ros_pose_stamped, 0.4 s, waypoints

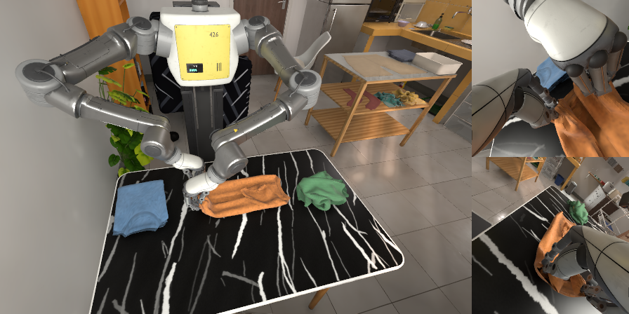R 503 -111 815, 0 -4 -100, 1 100 -4, 0, tips 18 46 135, 26 57 136, 3 55 135, -11 50 131. L 611 -110 815, 0 -4 -100, 1 100 -4, 0, tips 17 -40 134, 25 -52 135, 7 -51 135, -11 -51 132. Base. Camera 1094 -113 1461, -71 20 -67, 23 97 4
right_pose: {position: {x: 0.5034, y: -0.1106, z: 0.8151}, orientation: {x: -0.004, y: -1.000, z: 0.018, w: 0.002}}
right_gripper: {position: 0.0000}
right_thumb: {thumb_x: 0.0177, thumb_y: 0.0460, thumb_z: 0.1345}
right_index: {index_x: 0.0257, index_y: 0.0573, index_z: 0.1364}
right_middle: {middle_x: 0.0026, middle_y: 0.0547, middle_z: 0.1351}
right_ring: {ring_x: -0.0114, ring_y: 0.0502, ring_z: 0.1306}
left_pose: {position: {x: 0.6114, y: -0.1103, z: 0.8150}, orientation: {x: 0.005, y: 1.000, z: -0.022, w: 0.003}}
left_gripper: {position: 0.0000}
left_thumb: {thumb_x: 0.0169, thumb_y: -0.0404, thumb_z: 0.1338}
left_index: {index_x: 0.0254, index_y: -0.0519, index_z: 0.1350}
left_middle: {middle_x: 0.0073, middle_y: -0.0513, middle_z: 0.1349}
left_ring: {ring_x: -0.0112, ring_y: -0.0514, ring_z: 0.1315}
base: {forward: 0.0000, left: 0.0000, turn_left: 0.000}

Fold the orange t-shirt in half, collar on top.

right_pose: {position: {x: 0.5033, y: -0.0950, z: 0.8344}, orientation: {x: -0.004, y: -1.000, z: 0.026, w: -0.001}}
right_thumb: {thumb_x: 0.0245, thumb_y: 0.0907, thumb_z: 0.1073}
right_index: {index_x: 0.0189, index_y: 0.0299, index_z: 0.1222}
right_middle: {middle_x: 0.0056, middle_y: 0.0413, middle_z: 0.1273}
right_ring: {ring_x: -0.0114, ring_y: 0.0509, ring_z: 0.1309}
left_pose: {position: {x: 0.6116, y: -0.0951, z: 0.8343}, orientation: {x: 0.005, y: 0.999, z: -0.034, w: 0.000}}
left_thumb: {thumb_x: 0.0229, thumb_y: -0.0843, thumb_z: 0.1092}
left_index: {index_x: 0.0171, index_y: -0.0270, index_z: 0.1212}
left_middle: {middle_x: 0.0050, middle_y: -0.0380, middle_z: 0.1278}
base: {forward: -0.0001, left: -0.0002, turn_left: 0.000}
